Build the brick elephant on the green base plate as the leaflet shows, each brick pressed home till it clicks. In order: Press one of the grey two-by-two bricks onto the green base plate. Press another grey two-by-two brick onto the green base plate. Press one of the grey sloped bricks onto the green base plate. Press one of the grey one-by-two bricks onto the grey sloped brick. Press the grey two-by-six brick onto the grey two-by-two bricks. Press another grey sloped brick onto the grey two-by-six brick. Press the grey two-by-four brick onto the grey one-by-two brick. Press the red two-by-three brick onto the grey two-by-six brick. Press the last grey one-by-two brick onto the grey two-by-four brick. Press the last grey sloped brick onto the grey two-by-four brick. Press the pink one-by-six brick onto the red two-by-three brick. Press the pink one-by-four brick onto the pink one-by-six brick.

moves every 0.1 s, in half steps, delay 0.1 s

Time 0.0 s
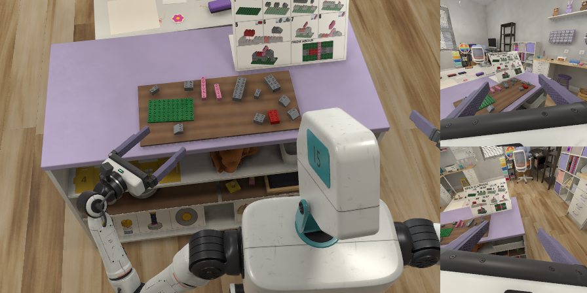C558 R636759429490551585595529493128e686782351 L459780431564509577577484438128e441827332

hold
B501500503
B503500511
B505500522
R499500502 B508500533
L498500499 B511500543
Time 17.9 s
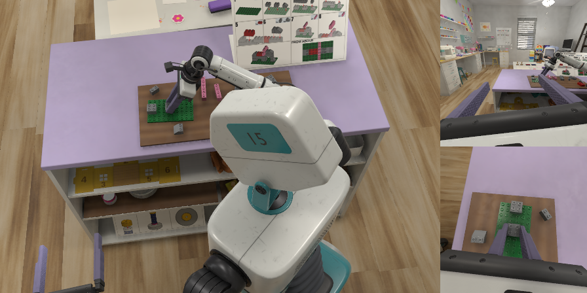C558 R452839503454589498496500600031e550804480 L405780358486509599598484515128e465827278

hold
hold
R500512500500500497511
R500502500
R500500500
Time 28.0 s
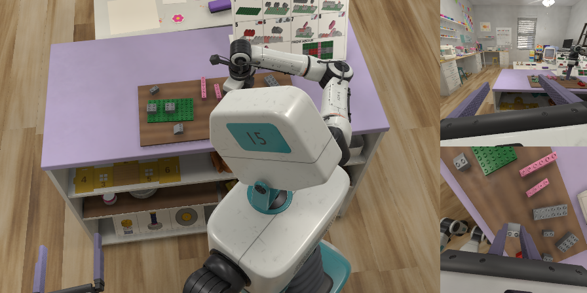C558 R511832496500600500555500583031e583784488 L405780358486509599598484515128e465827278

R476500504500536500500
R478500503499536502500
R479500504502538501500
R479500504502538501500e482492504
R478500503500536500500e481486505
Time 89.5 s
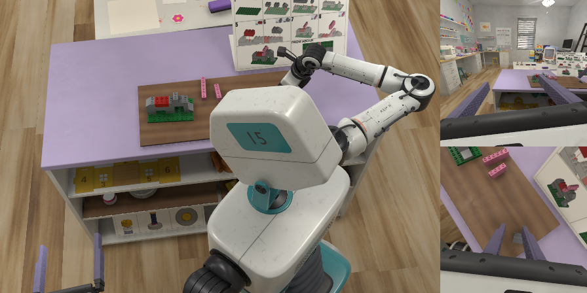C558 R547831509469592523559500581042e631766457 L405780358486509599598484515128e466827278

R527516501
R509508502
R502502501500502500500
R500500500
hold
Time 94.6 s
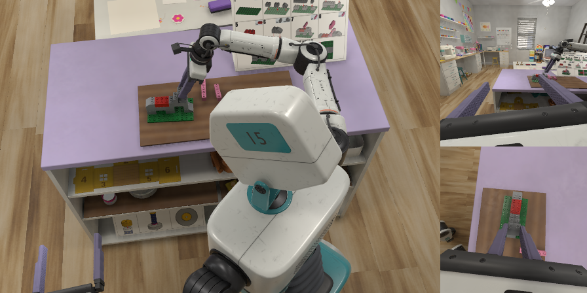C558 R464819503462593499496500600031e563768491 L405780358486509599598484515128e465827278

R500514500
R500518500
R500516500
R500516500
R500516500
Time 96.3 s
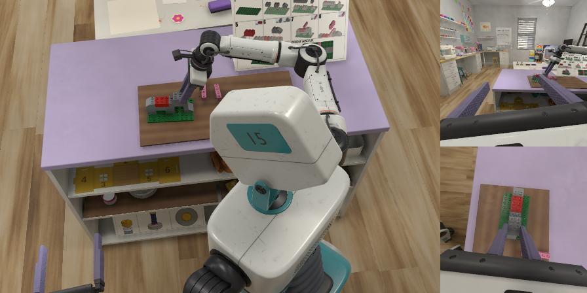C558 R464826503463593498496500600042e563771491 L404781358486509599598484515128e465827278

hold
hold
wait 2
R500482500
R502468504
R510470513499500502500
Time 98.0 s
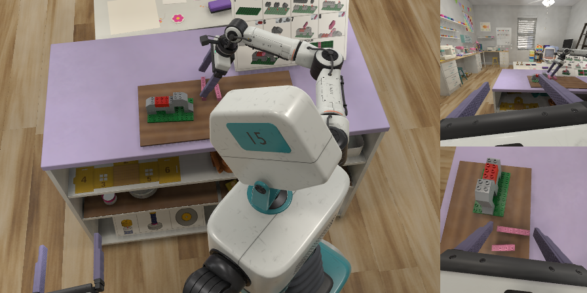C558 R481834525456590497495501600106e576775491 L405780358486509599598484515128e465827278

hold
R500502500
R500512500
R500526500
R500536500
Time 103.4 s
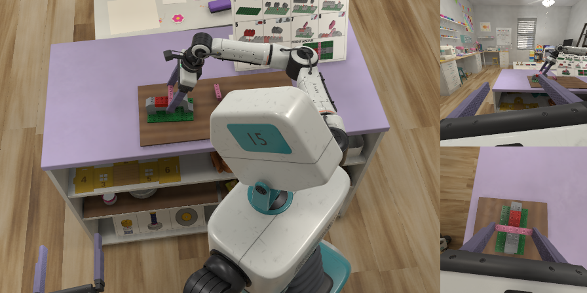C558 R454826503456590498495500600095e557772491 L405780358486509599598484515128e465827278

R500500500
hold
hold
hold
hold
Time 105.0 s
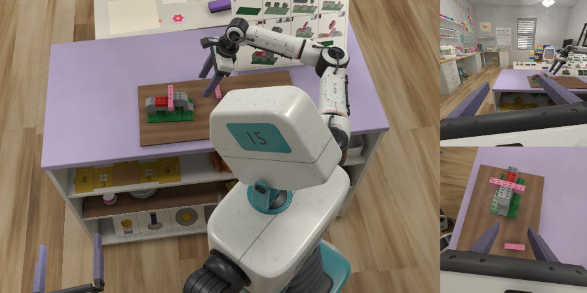C558 R484828516458590493484500599074e580772490 L405780358486509599598484515128e465827278

R550532521498494499500
R523522510
hold
R502502501
hold
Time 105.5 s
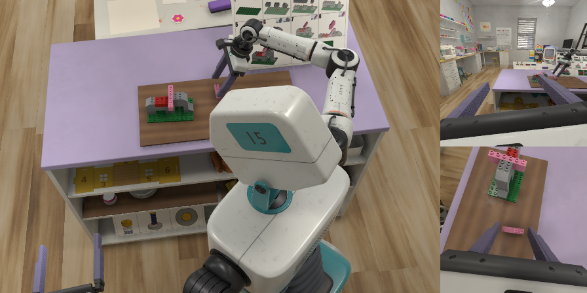C558 R494834520458590492481500598074e587773489 L405780358486509599598484515128e466827278

hold
R498512499
R500524500501500498500
R500532500
R499534502
R499522502
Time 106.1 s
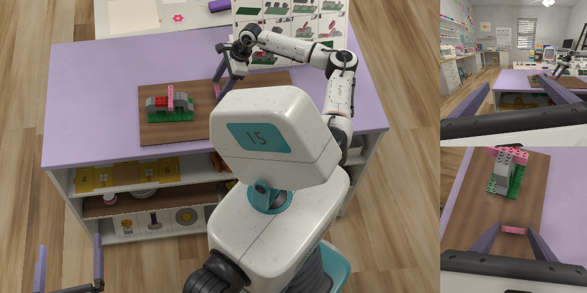C558 R494840520459591492481500598074e586775489 L405780358486509599598484515128e466827278

hold
hold
R500498500502500501460
R500500500500500500460
R500502500500500500460
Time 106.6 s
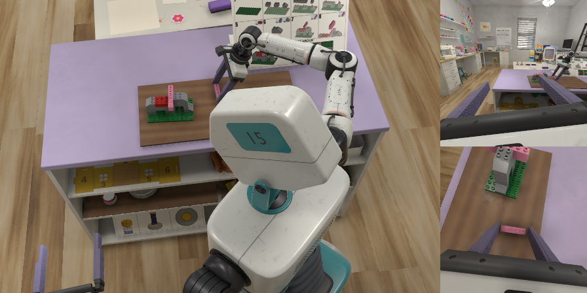C558 R494841520459591493481499598074e587775489 L405780358486509599598484515128e465827278

hold
R502500501500500500490
R502500501500500500490
R500500500500500500490
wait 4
R497482498
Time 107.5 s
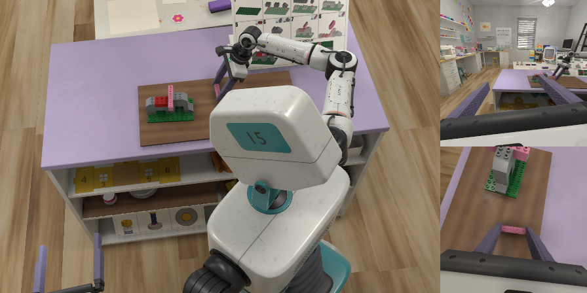C558 R494841520459591492481500598063e587775489 L405780358486509599598484515128e466827278

R489460494500502500500
R471436488500504500500
R450424479500504500500
R441420474498506499500
R437424471498506499500
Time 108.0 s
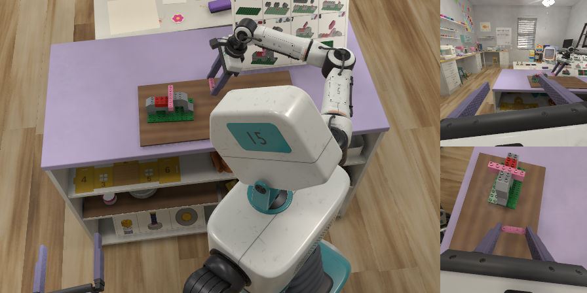C558 R487828518458591493483499599063e583772490 L405780358486509599598484515128e466827278

R435446472500506500500
R435472472502508501500
R435490472502508501500e451488505
R435496469500506500500
R435500469500506500500
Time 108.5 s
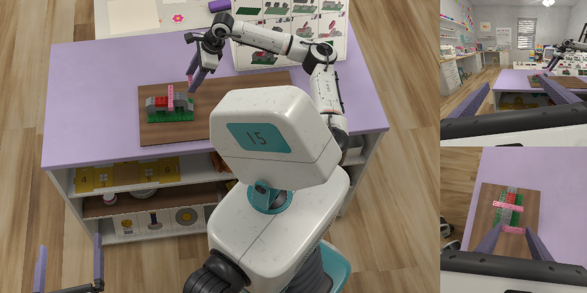C558 R469816510458591496490500600063e568768492 L405781358486509599598484515128e465827278

R437502474500506500500
R449500478499506502500
R464500484
R483508492
R496516499
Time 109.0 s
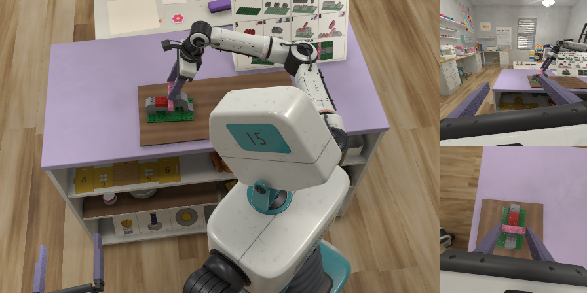C558 R454816503458591498495500600063e555768491 L405780358486509599598484515128e465827278

R500512500
hold
hold
R500504500
R500508500
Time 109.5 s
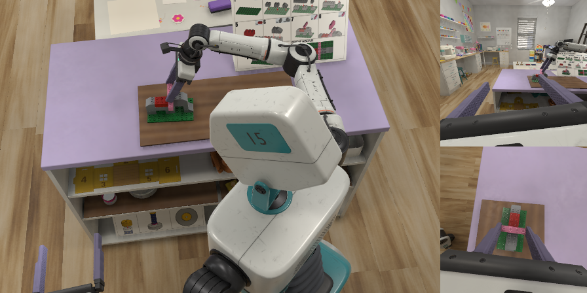C558 R454819503458591498495500600063e555769491 L405780358486509599598484515128e465827278

R500512500
R500512500
R500516500
R500524500
R500526500
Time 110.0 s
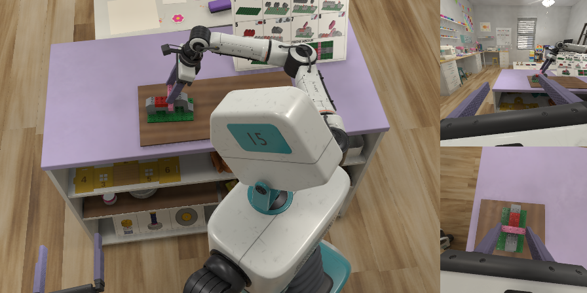C558 R454821503457590498495500600063e556770491 L405780358486509599598484515128e465827278

R500522500
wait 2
R500510500500500497511
R500502500
R500500500
hold
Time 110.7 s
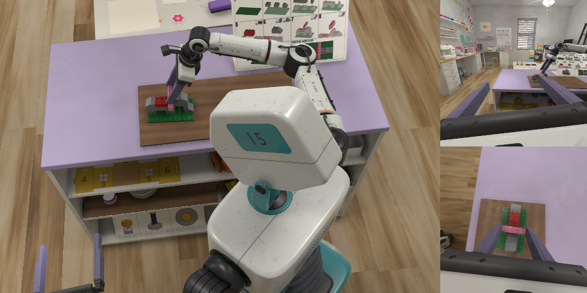C558 R454821503458591498495500600063e555770491 L405781358486509599598484515128e465827278

R500498500
hold
hold
R500500500
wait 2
R500486500
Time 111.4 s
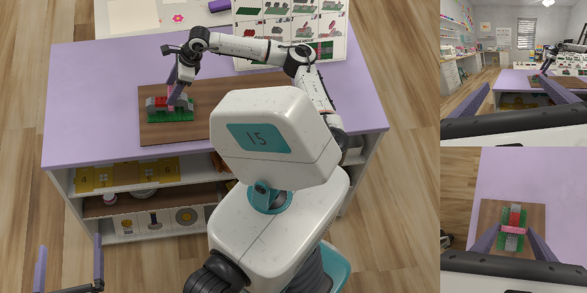C558 R454820503458591498495500600074e555769491 L405780358486509599598484515128e465827278

R500468500
R502446497
R509430492500500500540
R521418483500500500540
R533418475500500500540
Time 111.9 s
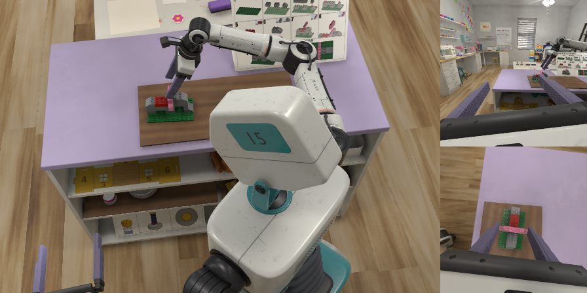C558 R455809502458591498495500600074e555765491 L404780358486509599598484515128e465827278

R541426466500500500540
R548438461500500500540
R546456465498500499523
R535472471498500499500
R518486484
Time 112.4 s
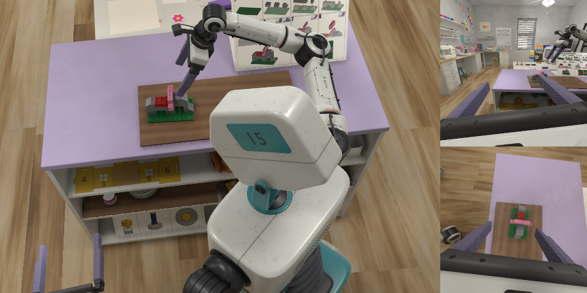C558 R466790493458591498496500600114e564759491 L405780358487509599598484515128e465827278

hold
hold
hold
hold
hold
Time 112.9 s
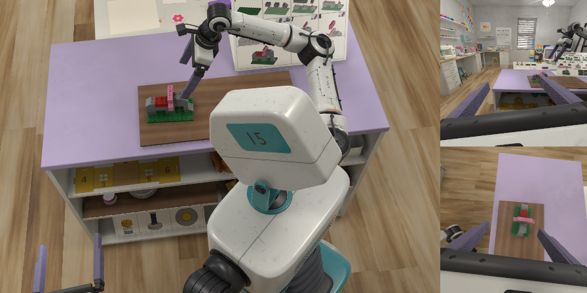C558 R468789491458591498496500600128e565758491 L405780358486509599598484515128e465827278

hold
hold
hold
hold
hold
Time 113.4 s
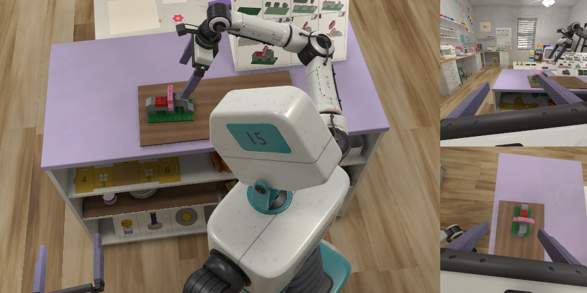C558 R468789491458591498496500600128e565758491 L405780358486509599598484515128e465827278

hold
hold
hold
hold
hold
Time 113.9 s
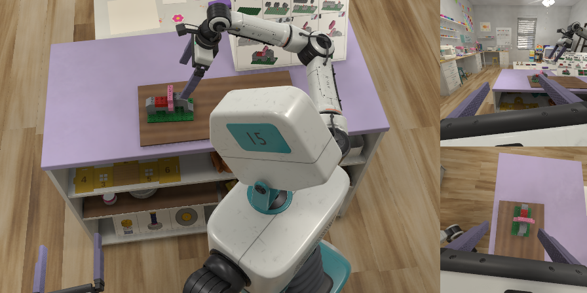C558 R468789491458591498496500600128e565758491 L405780358486509599598484515128e465827278

done
